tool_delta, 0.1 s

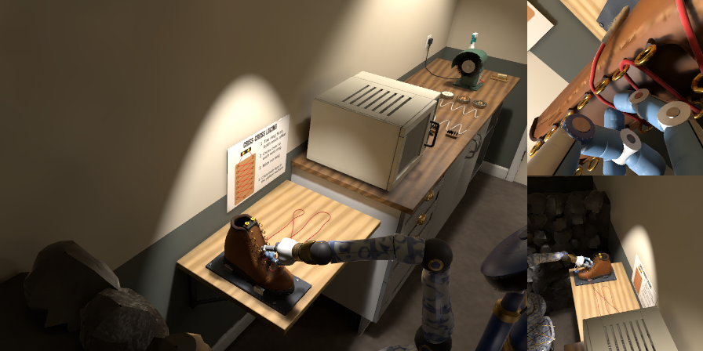R 62 1096 1210, -65 51 57, -51 26 -82, 14, tips 0 27 99, 8 3 147, -8 4 146. Base. Camera 2038, 3 54 84, 100 -5 0

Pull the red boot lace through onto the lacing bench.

R500500500500500500486t500501501i497500499m504499498 B500500500
